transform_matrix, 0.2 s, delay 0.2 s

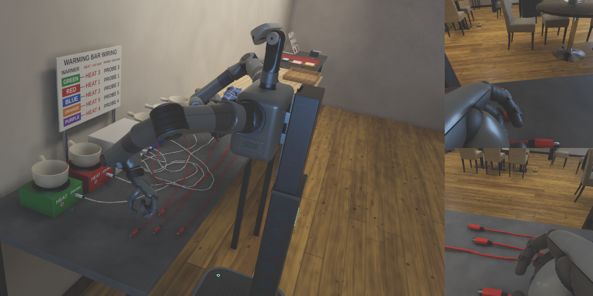R 351 -418 47, 2 -51 -86, -98 16 -12, 9, tips 17 28 108, 26 64 109, 6 44 75, -13 40 66. L 325 424 47, -1 52 -86, 97 21 12, 9, tips 17 -29 107, 25 -64 109, 6 -44 75, -13 -40 67. Base. Camera -207 1378 827, 25 -88 -41, -93 -33 13
right matrix: -0.201 -0.979 0.021 0.351 -0.843 0.162 -0.512 -0.418 0.498 -0.121 -0.858 0.047; gripper: 0.009; thumb: 0.017 0.028 0.108; index: 0.026 0.064 0.109; middle: 0.006 0.044 0.075; ring: -0.013 0.040 0.066
left matrix: -0.238 0.971 -0.005 0.325 0.832 0.206 0.515 0.424 0.502 0.118 -0.857 0.047; gripper: 0.009; thumb: 0.017 -0.029 0.107; index: 0.025 -0.064 0.109; middle: 0.006 -0.044 0.075; ring: -0.013 -0.040 0.067
base: 0.000 0.000 0.000

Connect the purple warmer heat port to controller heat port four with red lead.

right matrix: -0.201 -0.979 0.021 0.350 -0.843 0.162 -0.513 -0.443 0.499 -0.121 -0.858 0.022; thumb: 0.016 0.028 0.108; index: 0.025 0.064 0.109; middle: 0.006 0.044 0.074
left matrix: -0.080 0.992 0.097 0.319 0.860 0.019 0.510 0.446 0.504 0.125 -0.854 0.021
